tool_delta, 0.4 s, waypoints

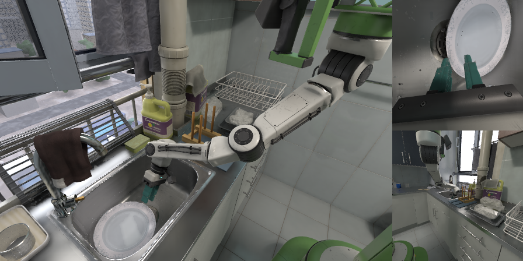R -161 705 513, -30 85 -43, -49 -53 -69, 27. Base. Camera 780, 3 57 82, 100 -6 0

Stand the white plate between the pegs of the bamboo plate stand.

R498486542498499499500 B500500500
